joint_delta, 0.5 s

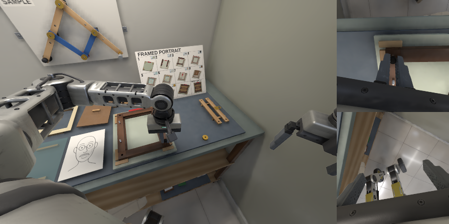R joints 97 61 -92 119 -85 92 -109, 379 -239 176, 0 0 -100, -22 -97 0, 110. L joints 71 44 -85 118 74 -88 -82, 366 141 62, 0 -2 -100, -42 91 -2, 12. Torso joints 401. Base. Head 21 44. Camera 116 30 478, 67 26 -70, 36 -93 0

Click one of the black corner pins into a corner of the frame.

R500498500497500501500500 L485498488492480513495489 B500500500
